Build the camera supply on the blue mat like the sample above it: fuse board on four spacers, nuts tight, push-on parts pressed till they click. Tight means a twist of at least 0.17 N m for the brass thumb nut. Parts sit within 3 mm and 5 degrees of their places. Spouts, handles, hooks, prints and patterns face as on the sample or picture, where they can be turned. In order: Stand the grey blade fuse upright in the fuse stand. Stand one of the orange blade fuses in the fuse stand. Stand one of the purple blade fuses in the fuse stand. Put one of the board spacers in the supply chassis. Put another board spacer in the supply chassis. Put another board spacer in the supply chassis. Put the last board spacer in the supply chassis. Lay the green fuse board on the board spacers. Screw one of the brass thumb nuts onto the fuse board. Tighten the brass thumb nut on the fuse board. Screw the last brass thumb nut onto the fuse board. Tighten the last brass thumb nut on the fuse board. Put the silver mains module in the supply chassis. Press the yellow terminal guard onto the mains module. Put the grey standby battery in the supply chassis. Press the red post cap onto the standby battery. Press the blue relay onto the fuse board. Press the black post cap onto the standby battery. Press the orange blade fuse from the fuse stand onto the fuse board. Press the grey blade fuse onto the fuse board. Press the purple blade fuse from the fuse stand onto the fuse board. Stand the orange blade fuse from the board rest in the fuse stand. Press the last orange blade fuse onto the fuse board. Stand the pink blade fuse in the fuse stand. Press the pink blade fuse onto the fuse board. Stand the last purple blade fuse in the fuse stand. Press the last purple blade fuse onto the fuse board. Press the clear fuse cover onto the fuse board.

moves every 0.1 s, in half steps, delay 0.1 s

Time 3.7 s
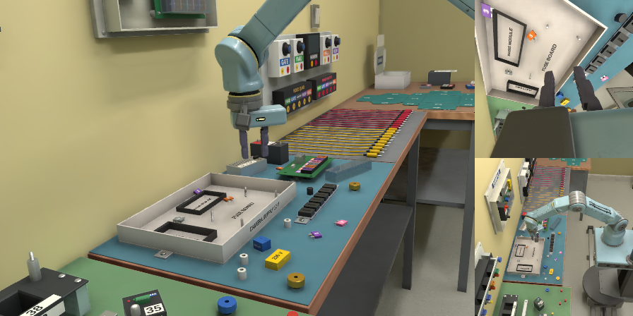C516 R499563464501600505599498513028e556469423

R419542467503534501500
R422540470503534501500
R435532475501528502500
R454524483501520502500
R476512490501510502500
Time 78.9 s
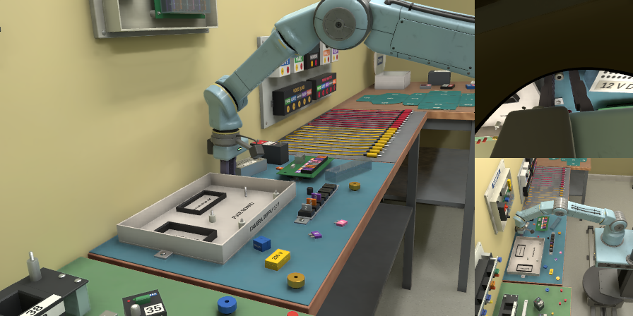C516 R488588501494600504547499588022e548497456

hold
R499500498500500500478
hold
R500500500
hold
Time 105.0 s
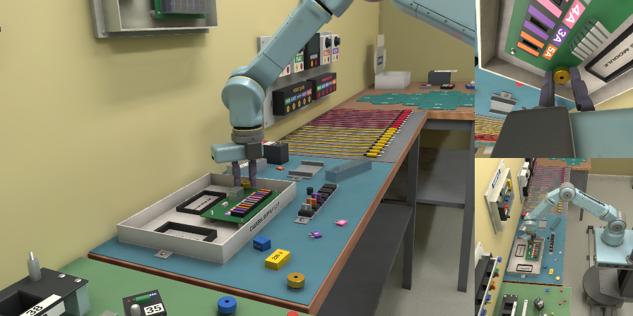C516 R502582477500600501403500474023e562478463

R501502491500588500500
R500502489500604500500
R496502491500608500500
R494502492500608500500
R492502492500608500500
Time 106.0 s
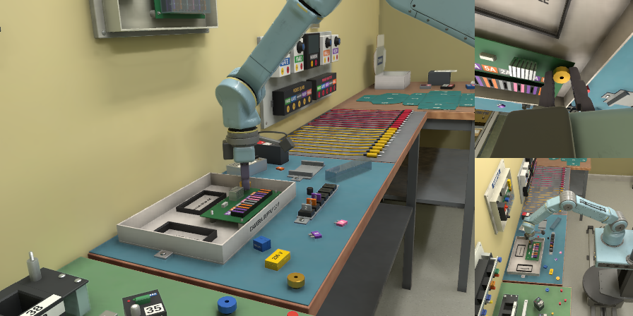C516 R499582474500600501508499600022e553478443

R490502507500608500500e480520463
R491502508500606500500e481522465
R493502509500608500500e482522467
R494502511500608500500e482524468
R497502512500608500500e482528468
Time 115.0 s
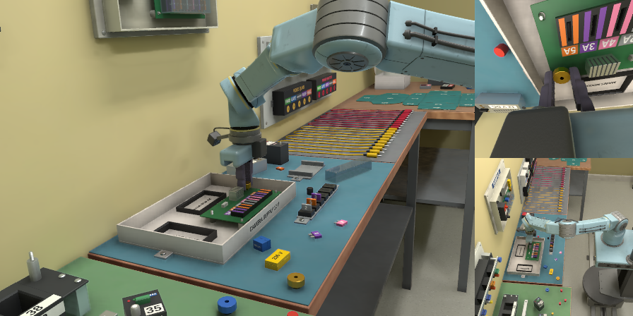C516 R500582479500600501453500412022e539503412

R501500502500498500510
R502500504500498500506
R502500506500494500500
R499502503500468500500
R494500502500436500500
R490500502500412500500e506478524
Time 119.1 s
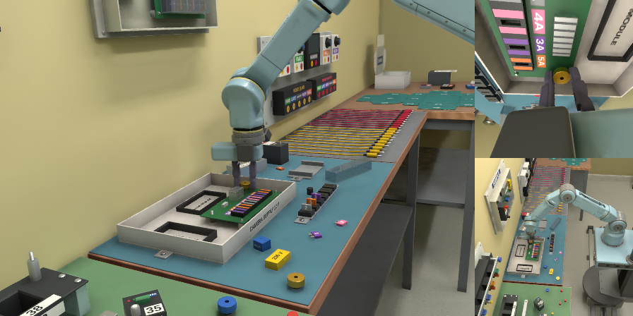C516 R502583476500600500405500531022e560477457

R493500494499608498500
R491500495499608498500
R492500497499610498500
R491500499499608498500
R490500502499608498500e475518452
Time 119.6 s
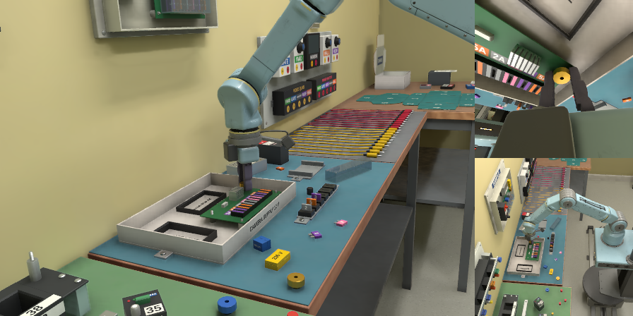C516 R500583474500600500478500598022e555477446

R491500504500608500500e476518454
R492500506502608499500
R492500508499608498500
R495500509499606498500
R496500510500608500500
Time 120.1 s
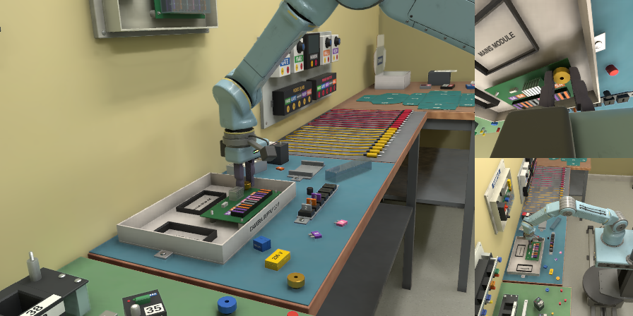C516 R497582475500600500572500569022e549482435

R498500512500608500500
R500500511499606498500
R503500512499608498500
R505500511499608498500
R507500510500608500500e484532468
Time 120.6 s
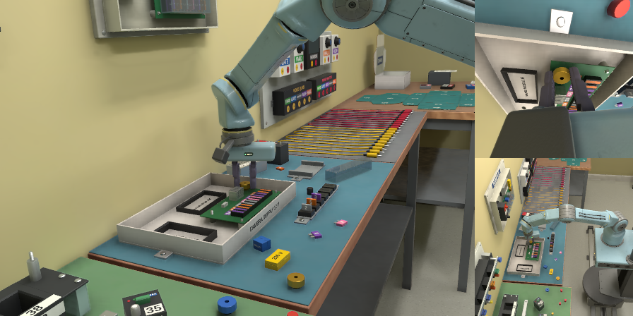C516 R497582477500600500597501474022e545489427

R508500509500606500500
R509500507499608498500
R511500506499608498500
R512500503499606498500
R512500502499604498500
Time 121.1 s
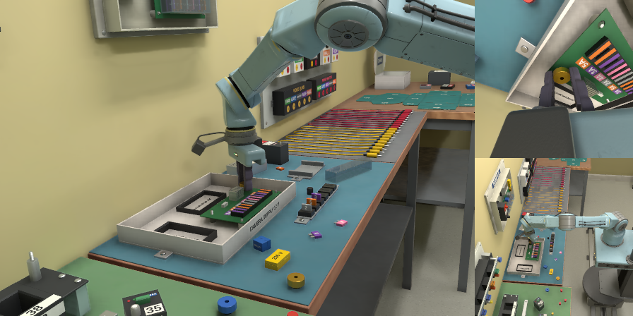C516 R498582479499600500528500404022e541497419

R511500500500594500500
R508500499500576500500e492530475
R504500500500544500500
R503500501
hold
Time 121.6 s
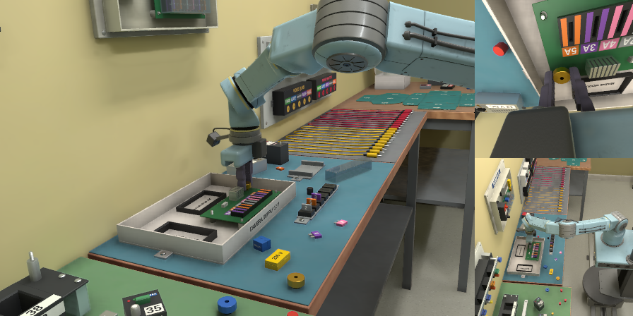C516 R500582479499600500454500411022e539504412

hold
R502500504502500499510
R502500506502494499506
R500502504499466498500
R494500502499436498500
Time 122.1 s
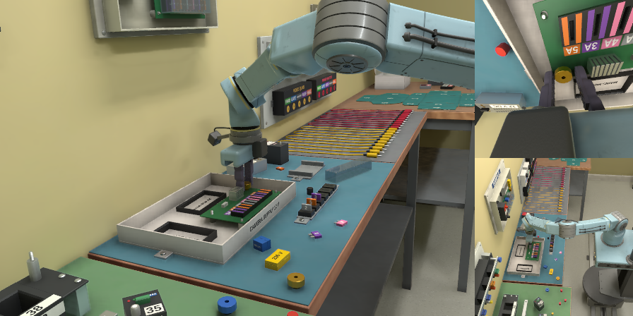C516 R501582480500600501454501411033e539504412

R490500502500412500500
R487500499500398500500
R487500499500394500500
R487500495500392500500
R490500491500392500500e509476527
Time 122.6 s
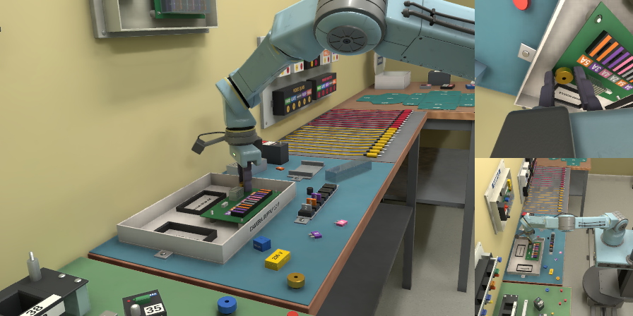C516 R498582480500600501535501406029e541496420

R490498491500392500500e511476526
R493498490500392500500e513474525
R495498489500390500500
R498500486499392498500
R501500487499392498500
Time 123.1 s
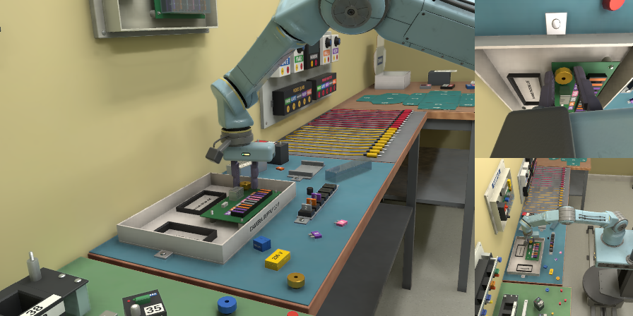C516 R496582477500600501598501482029e545489427

R503500488500394500500
R505500487500392500500
R509500490500392500500
R511500491500392500500
R513500495500390500500
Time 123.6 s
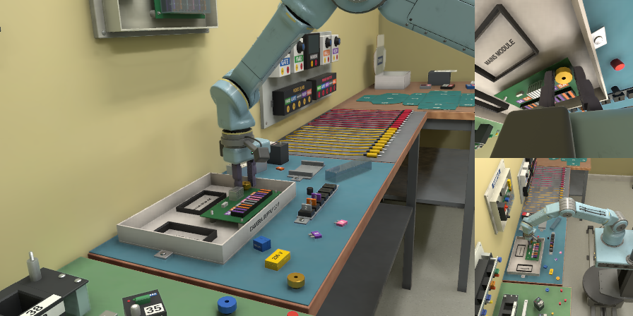C516 R497583474500600501566499575029e549482436

R512500497500390500500
R513500499500392500500e518484533
R513500501500392500500e518486533
R513500505500392500500e521488539
R512500508500394500500e520492542
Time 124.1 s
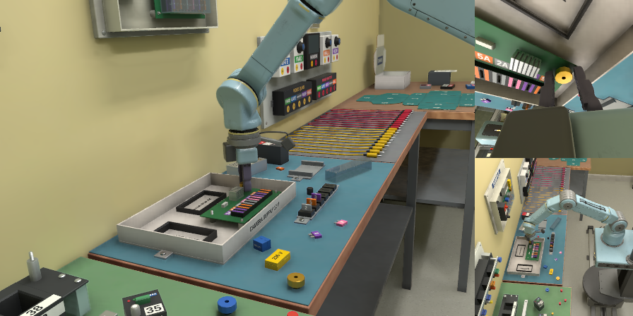C516 R500583473500600501469499595029e555477446

R508500508500406500500
R501500508500424500491
R499500507500456500500
R501500502498484501500
hold
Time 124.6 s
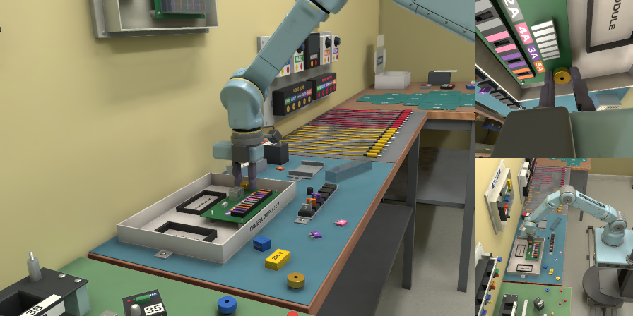C516 R502583475500600501412500547023e558477454

R500500500500506500500
R499500498500534500496
R496500495500564500500
R494500496500588500500
R493500494500604500500
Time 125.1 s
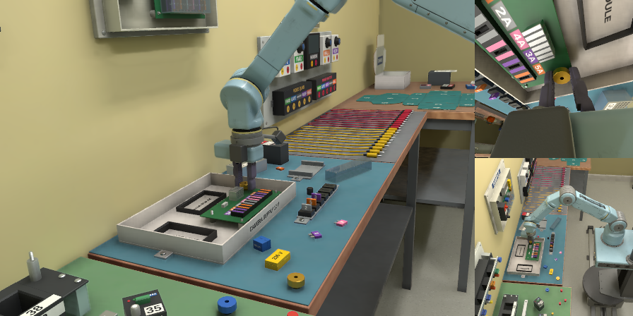C516 R501583475500600500425500566022e557477452

R492500497500608500500
R491500499499608498500
R490500502499608498500e478516453
R491500504500610500500
R492500506500608500500
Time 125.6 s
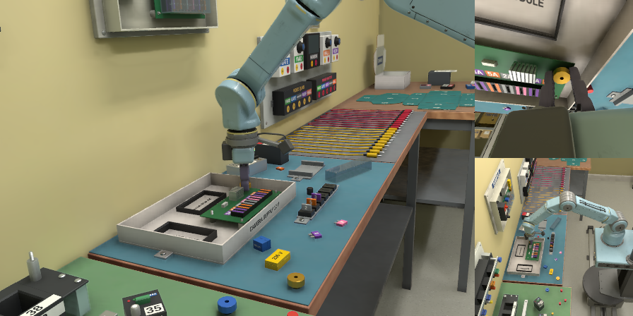C516 R499583474500600500516500599022e552479441

R492500508499608498500
R493500509499610498500
R496500510500610500500
R498500512502608499500
R501500513500608500500
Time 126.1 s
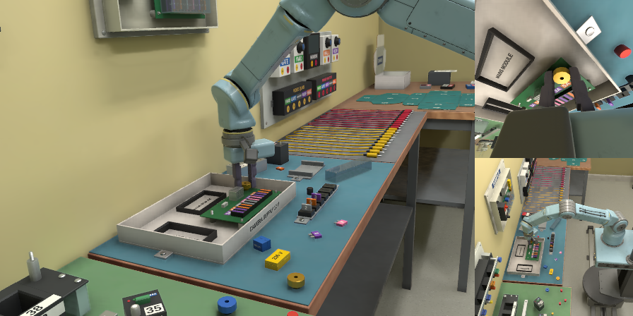C516 R497583476500600500593500537022e547485432

R503500512500608500500
R505500511499608498500e483532466
R507500510499608498500
R508500509500608500500
R510500509500608500500
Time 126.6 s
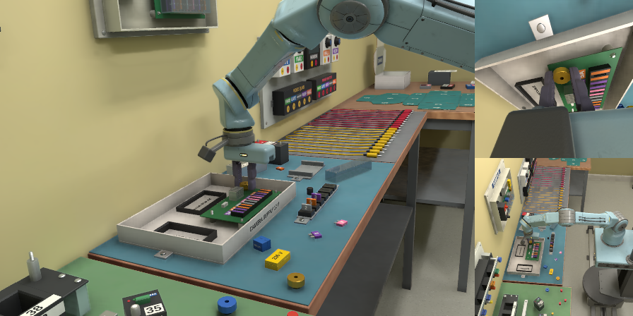C516 R497582478500600500579501439022e543492423

R511500506499610498500
R512500503499610498500
R512500502500606500500
R511500500500594500500e490534472
R508500499500578500500
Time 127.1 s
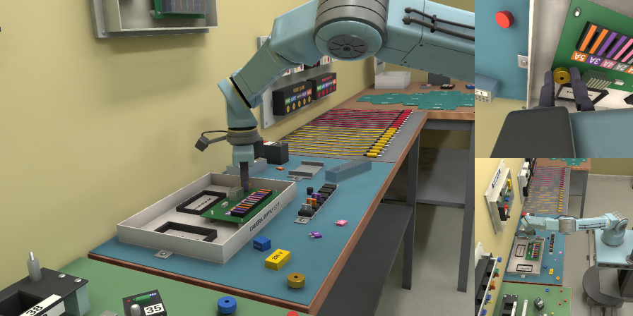C516 R499582479500600500489500401022e540500415

R506500500500544500500
R503500501500514500500
hold
hold
R502500504500500500510
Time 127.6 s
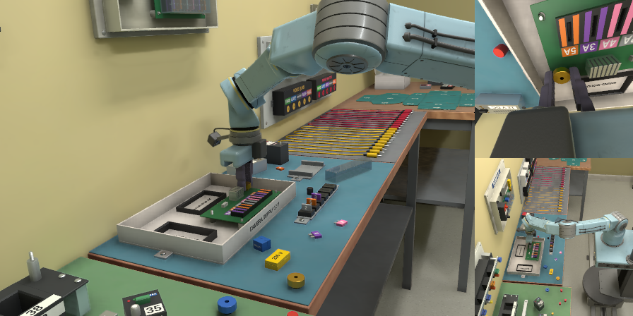C516 R500582479500600501453500412022e539504412

R502500506500494500506
R500500504500466500500
R494500502500436500500
R490500502500412500500
R487500501500398500500
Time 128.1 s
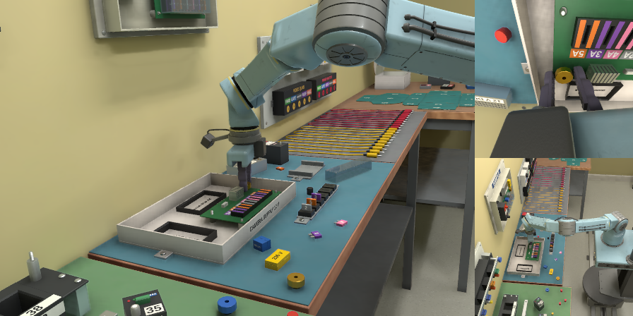C516 R500582480500600501485501401029e540502415

R487500499500394500500
R487500495500392500500
R490500491500392500500e509476522
R492498491500392500500
R493500488500392500500
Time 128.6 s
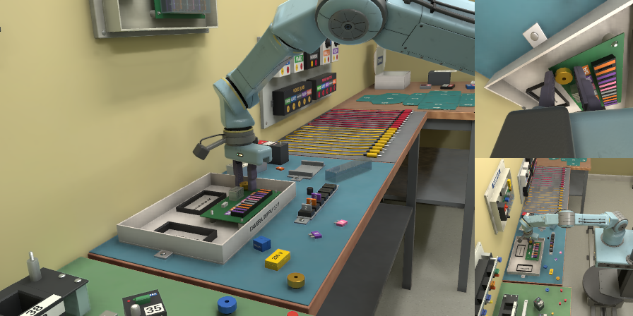C516 R497583479500600500576500435029e542494423

R495500489500392500500
R499500487500392500500
R501500487500392500500
R503498488502392499500
R505500487502392499500
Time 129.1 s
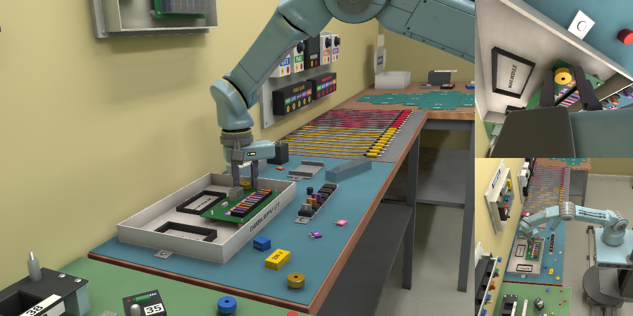C516 R496583476500600500595500533029e546486431

R508500488500392500500
R509500492500392500500
R511500495500392500500e517482530
R514500496500392500500
R514500498500392500500
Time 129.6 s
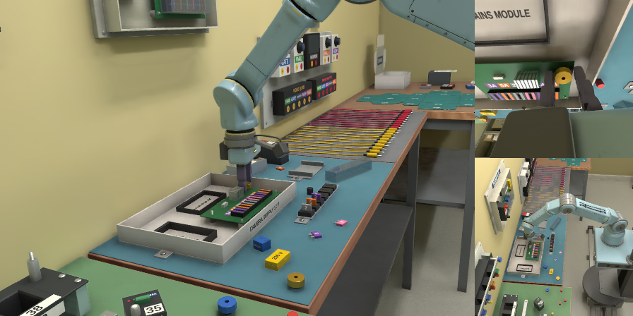C516 R499583473500600501520499598029e551480439

R514500503500392500500
R513500505500392500500
R511500506500394500500
R506500508500406500500
R502500510500424500491
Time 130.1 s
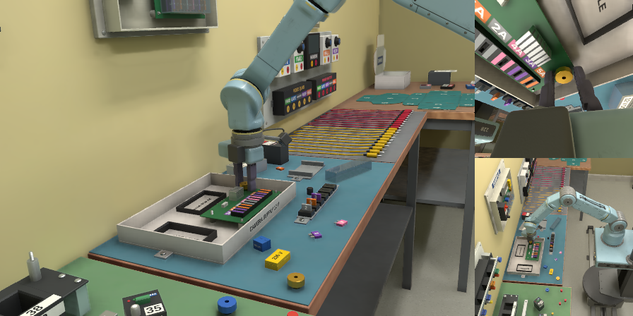C516 R502583474500600501427500569029e557476450

R500500506500458500500
R501500502500486500500
hold
R499500498500506500500
R498500496500534500496
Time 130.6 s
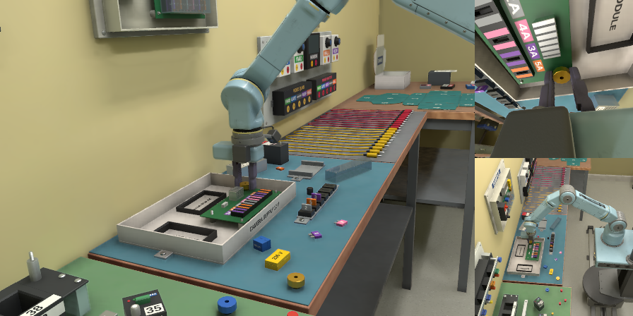C516 R502583476500600501412500547023e559477455

R495500493500564500500
R493500494500588500500
R491500493500602500500e479506455
R490500496500608500500e478510453
R488500498500610500500e479512455
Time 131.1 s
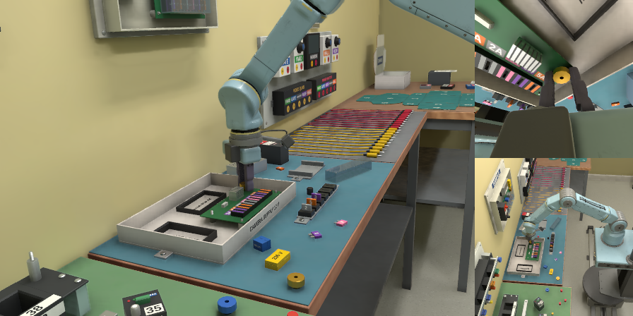C516 R501583474500600501464499593022e555477448

R487500501500610500500
R488500503500610500500
R490500507500610500500
R491500508500610500500
R491500510500610500500
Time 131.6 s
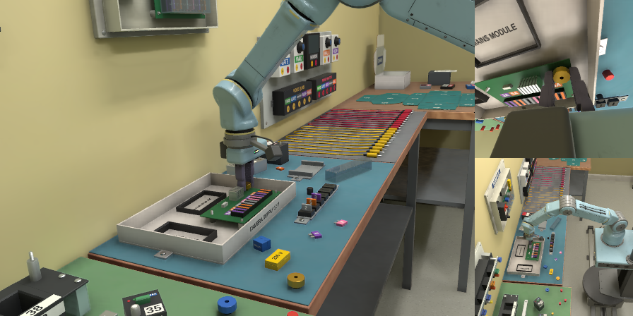C516 R498583474500600501562499578022e550481437

R494500511500612500500
R497500512500610500500
R500500500500500500500
hold
hold
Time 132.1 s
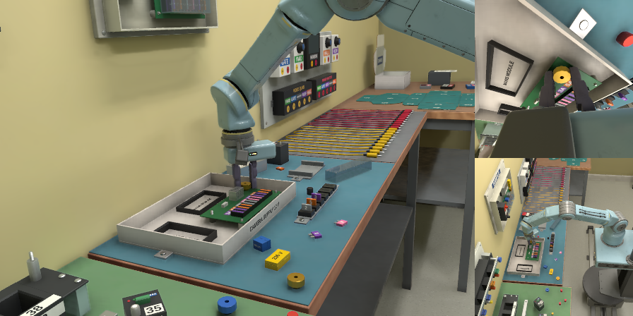C516 R497583475500600500593500536023e547485431

hold
hold
hold
R500500504502504499500
R498498505502510499500
hold
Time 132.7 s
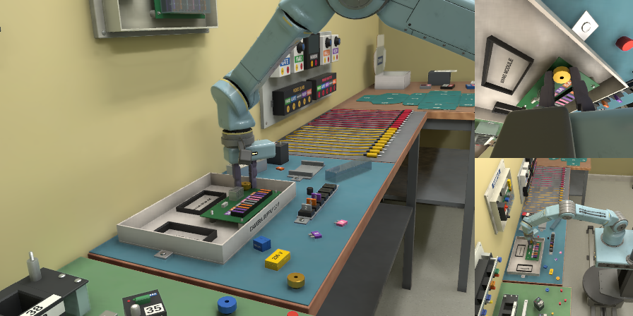C516 R497583475500600500594500534023e547485432

hold
R497498503500500500510
R496498502500496500506
R498500496500472500500
R499500492501444502500
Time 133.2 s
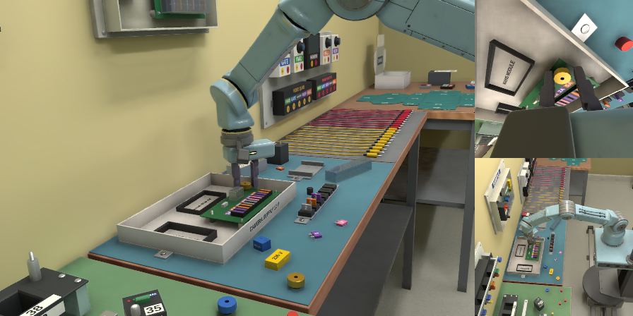C516 R496583476500600500593499536029e547485432

R504500494500424500500
R508500492500412500500
R509500492500406500500
R510500493500406500500
R512500497500406500500
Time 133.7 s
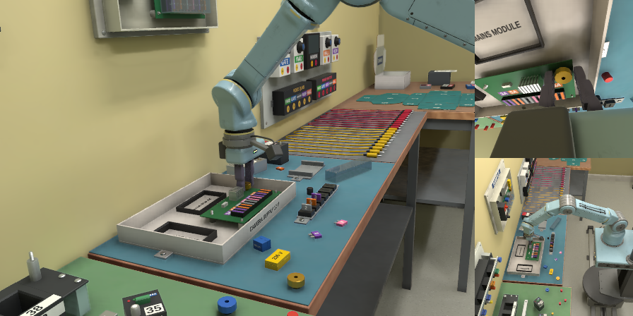C516 R498583474500600501541499591029e550481438

R513500499500410500500e515486524
R508498503500418500500e514490522
R506500504500434500491
R504500505500462500500
hold
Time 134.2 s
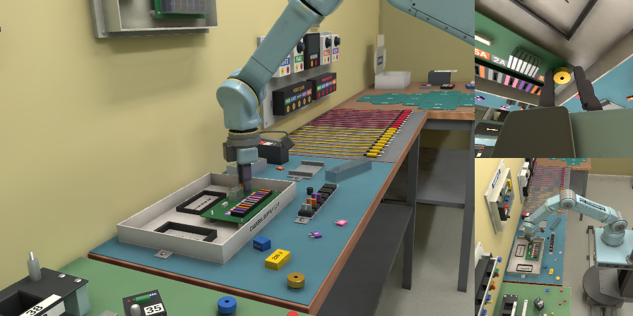C516 R500583474500600500469500595026e554478446

hold
R498500501500504500500
R496500502500530500496
R494500500500558500500
R500500500500496500500
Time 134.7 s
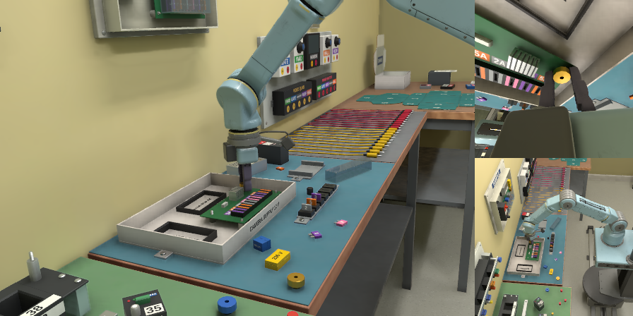C516 R500583474501600500481500598023e554478446

hold
hold
hold
hold
R500500500500506500500
R498500501501512502500
